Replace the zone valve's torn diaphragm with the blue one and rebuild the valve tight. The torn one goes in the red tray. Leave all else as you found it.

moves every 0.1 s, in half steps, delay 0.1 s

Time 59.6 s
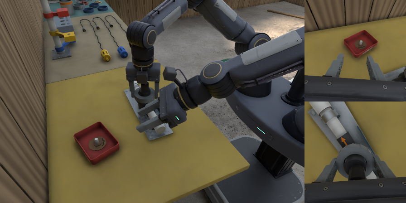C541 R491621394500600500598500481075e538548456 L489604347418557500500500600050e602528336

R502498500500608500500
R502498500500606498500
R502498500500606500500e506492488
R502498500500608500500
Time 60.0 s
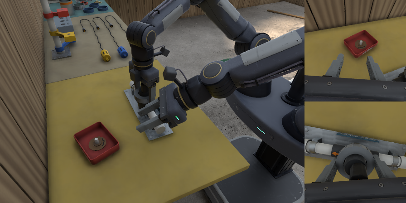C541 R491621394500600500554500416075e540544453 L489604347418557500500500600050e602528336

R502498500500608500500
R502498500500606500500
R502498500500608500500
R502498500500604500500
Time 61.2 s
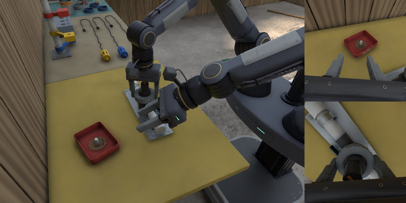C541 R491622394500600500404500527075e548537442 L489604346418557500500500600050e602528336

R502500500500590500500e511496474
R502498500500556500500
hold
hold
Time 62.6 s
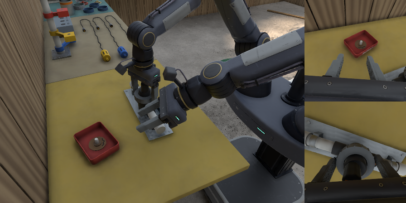C541 R491622394500600500422500563086e551536437 L489604346418557500500500600050e602528336

R502498500500394500500
R502498500500394500500
R502498500500394500500
R502498502500394500500
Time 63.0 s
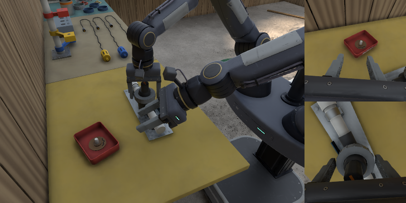C541 R491622394500600500401500489086e549537441 L489604346418557500500500600050e602528336

R502498502500392500500
R502498500500394500500
R502500500500392500500e480516520
R502500500500396498500
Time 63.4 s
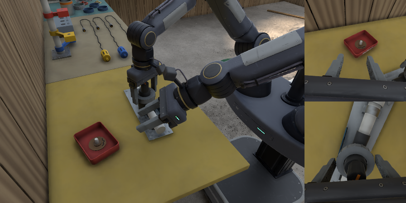C541 R491622394500600500440500420086e546539445 L489604347418557500500500600050e602528336

R502498500500396498500
R502498500498392500500
R502500500498394500500
R502500500500394500500
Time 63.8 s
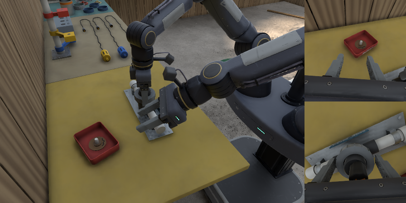C541 R491622394500600500516500401086e543541449 L489604346418557500500500600050e602528336

R502498500500394500500
R502498500500392500500e482518518
R502498502500394500500
R502500502500392500500
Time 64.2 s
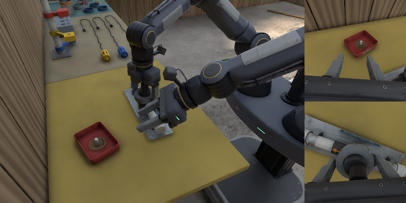C541 R491622394500600500582500443086e540544453 L489604347418557500500500600050e602528336

R502500500500394500500
R502498498498394500500
R502498500498396500500
R502498500500392500500e484524512
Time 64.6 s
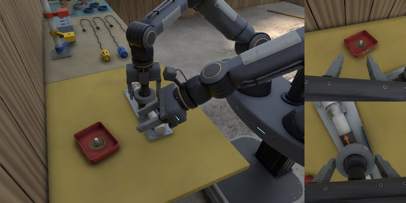C541 R491622394500600500598500519086e538548456 L489604347418557500500500600050e602528336

R502498500500394500500
R502498500500394500500
R502498500500394500500
R502500500500394500500
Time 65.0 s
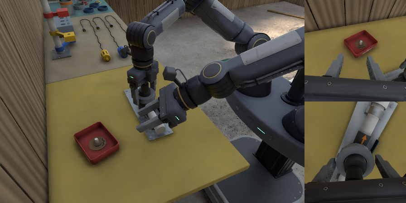C541 R491622394500600500554500584086e535552458 L489604347418557500500500600050e602528337

R502498500498392500500e486524512
R502498500498394500500
R502500502500396500500
R502498500500396500500
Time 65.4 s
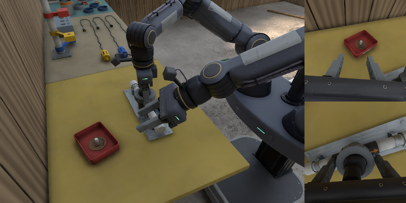C541 R491622394500600500477500597086e533556461 L489604347418557500500500600050e602528337

R502498500500392500500
R502498500500418500500e490520506
R502498500498460500500
hold
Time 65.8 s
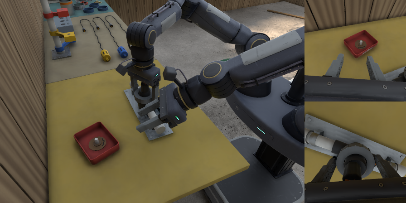C541 R491622394500600500422500562086e531559462 L489604347418557500500500600050e602528337

R502500500500500500500
R502498498500502500480
R502498500
R502498500500500500500
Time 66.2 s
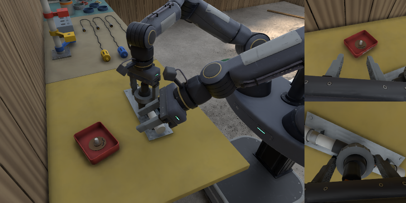C541 R491622394500600500421500561086e530560462 L489604347418557500500500600050e602528337

hold
hold
hold
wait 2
R502500500500544500500
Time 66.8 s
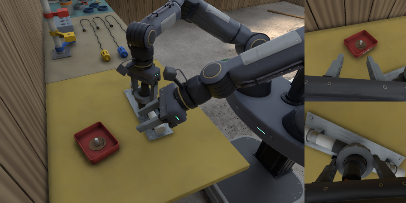C541 R491622394500600500421500561075e530560462 L489604347418557500500500600050e602528337

R502500500502590500500
R502500500502608500500
R502500500502608500500e510484492
R502500500502606500500
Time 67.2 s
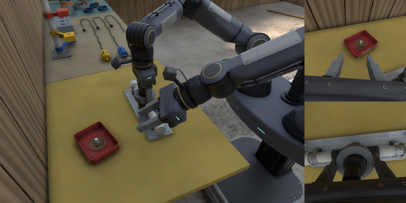C541 R491622394500600500473501596075e532557461 L489604347418557500500500600050e602528337

R502500500502606500500
R502500500502608500500e508486488
R502500500502608500500
R502500500502608500500
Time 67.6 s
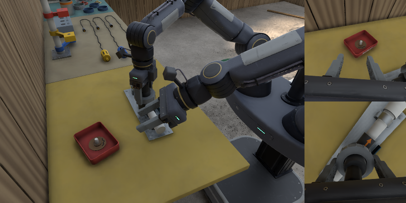C541 R491622394500600499559501581075e535552459 L489604347418557500500500600050e602528337

R502500500502608500500
R502500500502608498500e506488484
R502500500502608498500
R502500500502608498500
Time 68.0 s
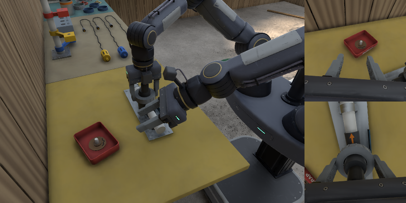C541 R491622394499600499597501523075e537549457 L489604347418557500500500600050e602528337

R502500500502608498500
R502500500502606498500e506494484
R502500500500606498500
R502500500500608498500
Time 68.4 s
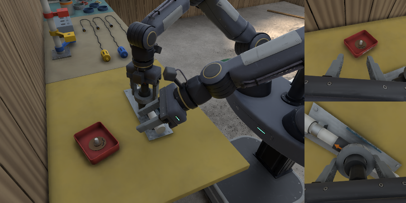C541 R491622394499600500583501445075e540545454 L489604347418557500500500600050e602528337

R502500500500608498500
R502500500500608500500
R502500500500606500500
R502500500500606500500e506494488
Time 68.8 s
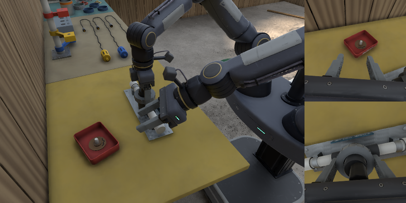C541 R491622394500600501517501402075e542542450 L489604347418557500500500600050e602528337

R502500500500608500500
R502500500500608500500
R502500500500608500500
R502500500500608500500
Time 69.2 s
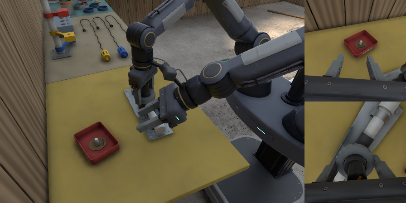C541 R491622394500600500440500420075e545540447 L489604347418557500500500600050e602528337

R502500500500606500500
R502500500502608500500
R502500500502608500500e508494482
R502500502502606500500
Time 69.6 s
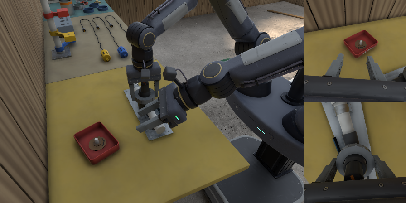C541 R491622394500600500401500488075e548537442 L489604347418557500500500600050e602528337

R502500502502604500500
R502500502502582500500
R502500500502558500500
R502500500500540500500
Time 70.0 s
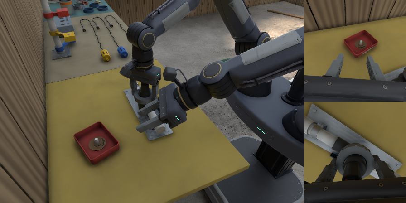C541 R491622394500600500415500553075e550536438 L489604346418557500500500600050e602528337

R502500500500530500500
R502500502500520500500
hold
hold
